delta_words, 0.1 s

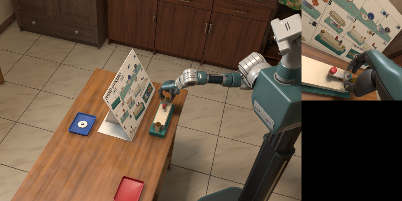R 163 1359 1395, -1 100 1, -87 -1 50, 28, tips 15 25 125, 23 69 126, 6 69 125, -10 40 66, -21 39 60. Base. Camera 1481, 4 70 71, 100 -6 0

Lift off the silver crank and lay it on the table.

R down 14 away 1 tipaway 0 open 1t500500500i501500500m500499500r499500500l500500499 B500500500
